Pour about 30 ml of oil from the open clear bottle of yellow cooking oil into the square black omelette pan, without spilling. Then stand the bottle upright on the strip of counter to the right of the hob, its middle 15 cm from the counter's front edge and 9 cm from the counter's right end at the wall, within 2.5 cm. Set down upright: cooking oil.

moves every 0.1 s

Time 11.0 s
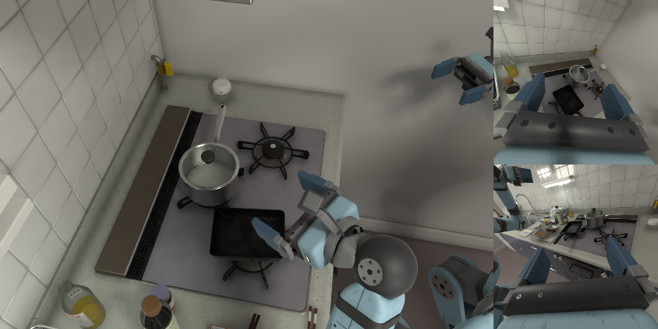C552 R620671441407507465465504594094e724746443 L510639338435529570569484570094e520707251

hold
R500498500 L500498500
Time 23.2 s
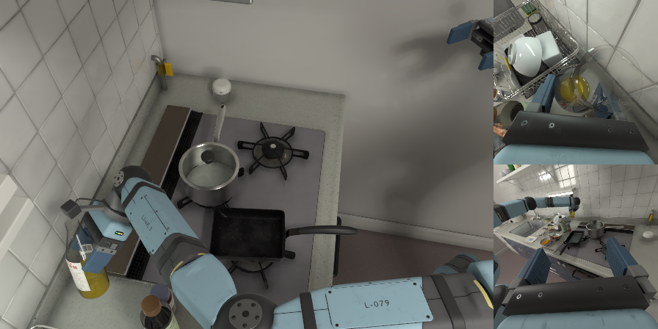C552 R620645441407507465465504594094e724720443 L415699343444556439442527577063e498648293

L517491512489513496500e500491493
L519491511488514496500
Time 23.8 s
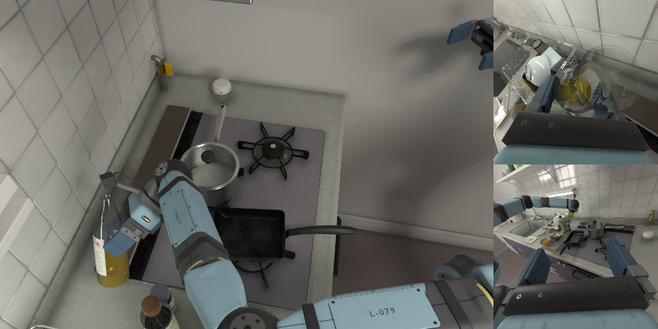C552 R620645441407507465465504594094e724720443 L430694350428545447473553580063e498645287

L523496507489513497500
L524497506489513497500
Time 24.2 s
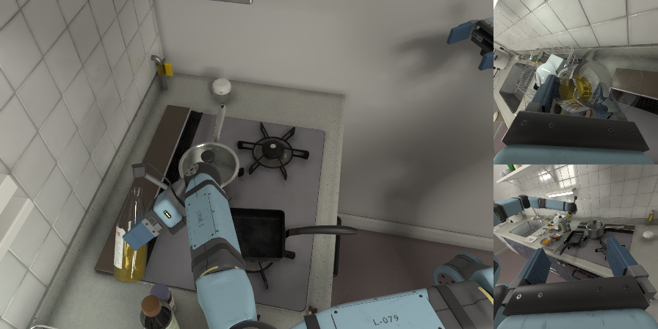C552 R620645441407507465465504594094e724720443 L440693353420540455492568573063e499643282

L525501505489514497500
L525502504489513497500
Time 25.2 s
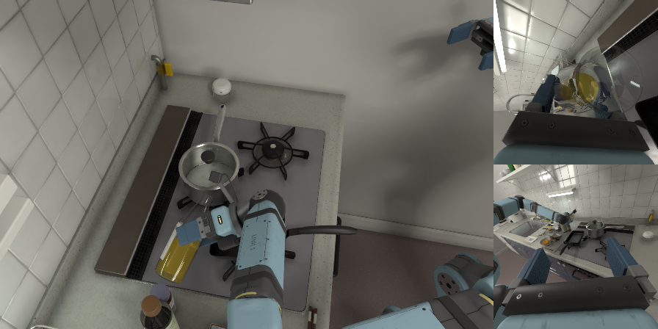C552 R620645440407507465465504594094e724720443 L467701355408537485531589532063e501642272

L520516500488513497500
L518517499489513497500
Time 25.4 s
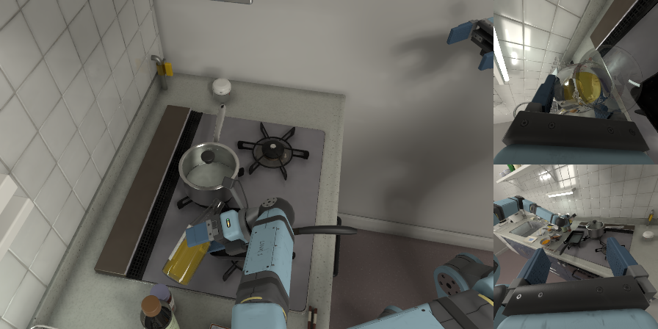C552 R620645441407507465465504594094e724720443 L470704355408538489535591523063e502643271

L516517498490512497500
L514517498490511498500
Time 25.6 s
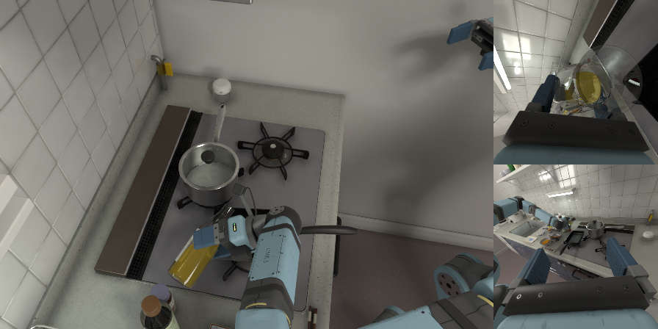C552 R620645440407507465465504594094e724720443 L474709354408540496539591510063e502643269

L512516499490510499500
L509514499490508500500
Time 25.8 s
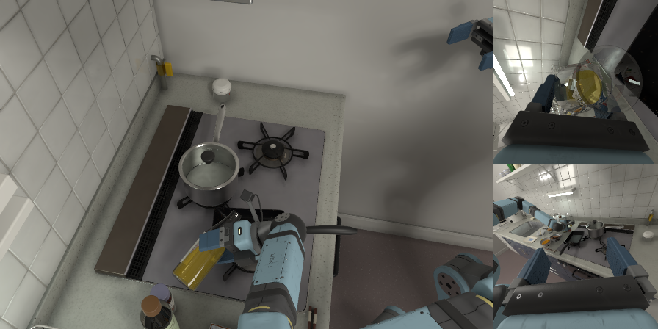C552 R620645441407507465465504594094e724720443 L477712354408540499540592500063e502644269

L506510499491506502500
L504506499492504504500
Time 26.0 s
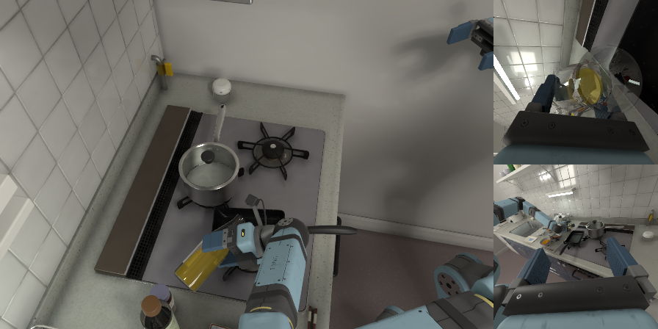C552 R620645441407507465465504594094e724720443 L478714354408538501538592493063e502645270

L502503499492503505500
L501501500493501505500
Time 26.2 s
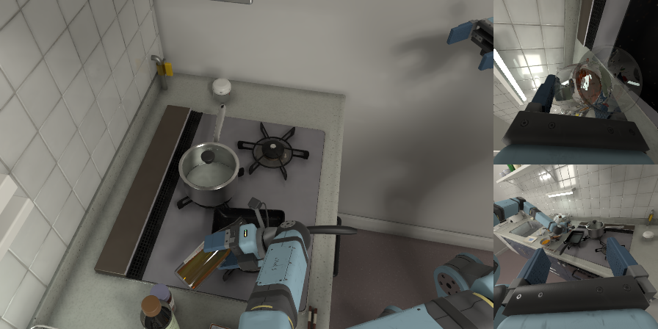C552 R620645441407507465465504594094e724720443 L478715354406534500534593486063e502645271

L501499500495500504500
L501498500496500504500
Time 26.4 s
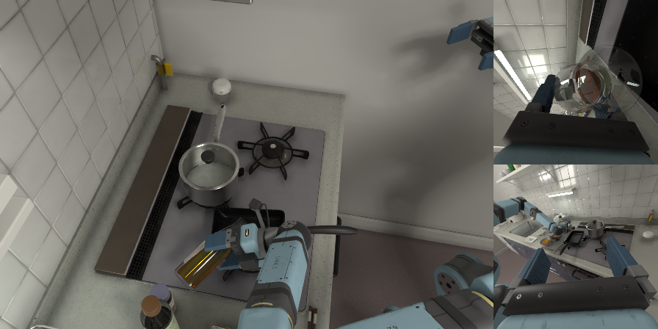C552 R620645441407507465465504594094e724720443 L478715354405532499531593483063e501646272

L500498500496500504500
L500499500497500503500
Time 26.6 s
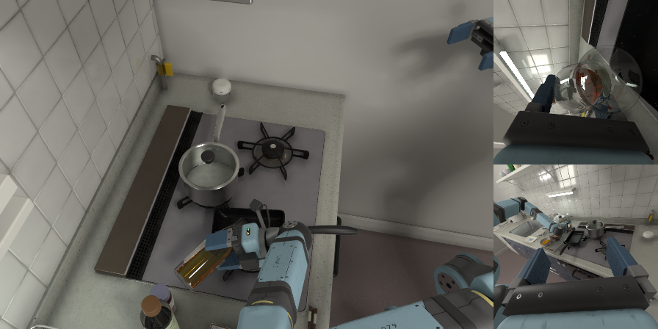C552 R620645441407507465465504594094e724720443 L478714354404529498529594480063e501646274

L500499500497500503500
L500498500
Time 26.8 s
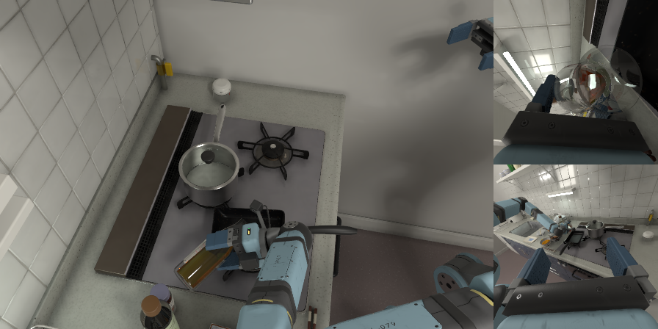C552 R620645441407507465465504594094e724720443 L478714354404527498527594478063e501646274

L500498500499500501500e499497503
L500499500499500501500
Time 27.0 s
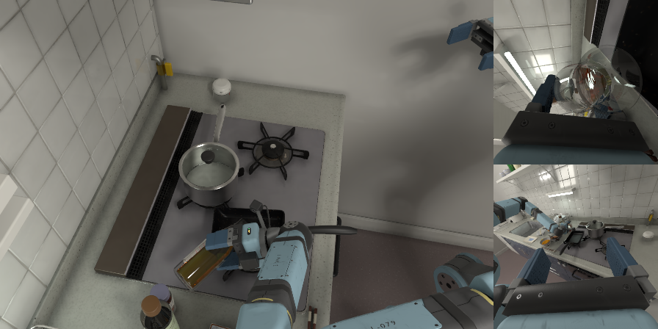C552 R620645441407507465465504594094e724720443 L478714354404527498526594478063e501646275

L501499500499500501500
hold
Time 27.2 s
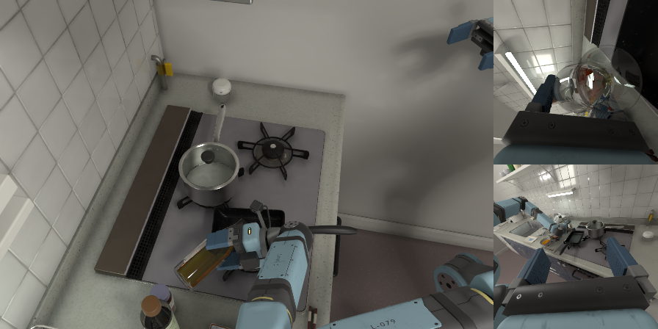C552 R620645441407507465465504594094e724720443 L478714354404526497526594477063e501645275

hold
hold
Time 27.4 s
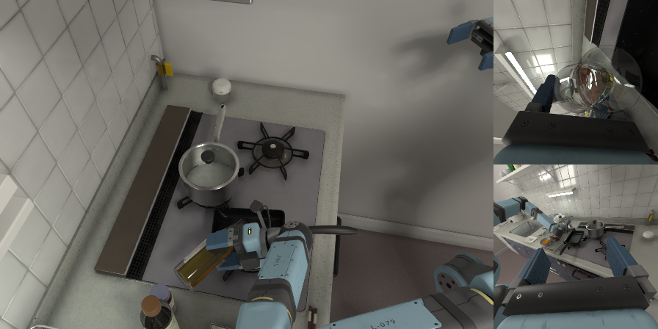C552 R620645441407507465465504594094e724720443 L479714354404526497526594477063e501645275

hold
hold
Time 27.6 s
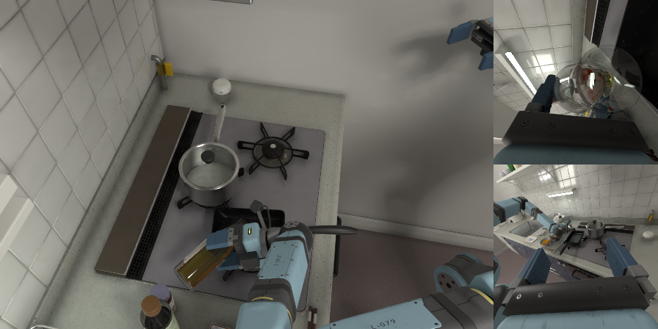C552 R620645441407507465465504594094e724720443 L479714354404526497526594477063e501645275

L500500500
hold
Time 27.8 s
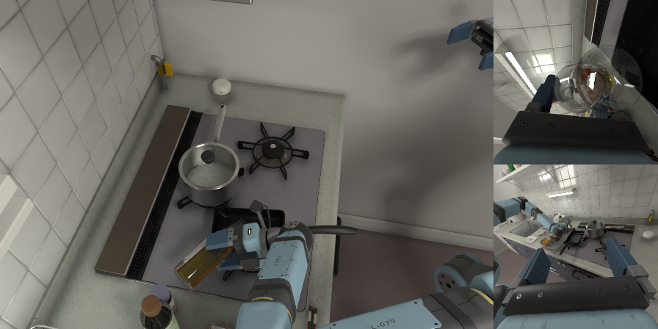C552 R620645441407507465465504594094e724720443 L478714354404526497526594477063e501645275

hold
hold
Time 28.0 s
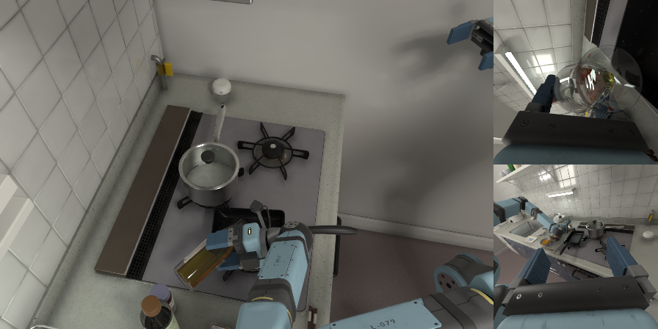C552 R620645441407507465465504594094e724720443 L478714354404526497526594477063e501645275

hold
hold
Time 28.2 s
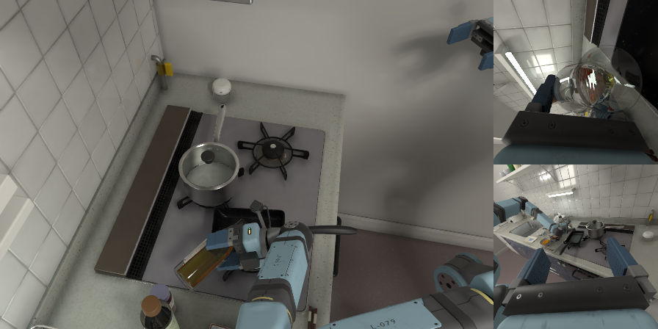C552 R620645441407507465465504594094e724720443 L478714354404526497526594477063e501645275

hold
hold
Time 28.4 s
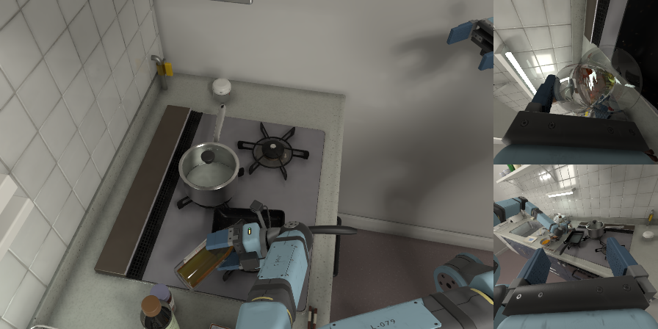C552 R620645441407507465465504594094e724720443 L478714354404526497526594477063e501645275

L500498500498500502500
L500496500497500503500
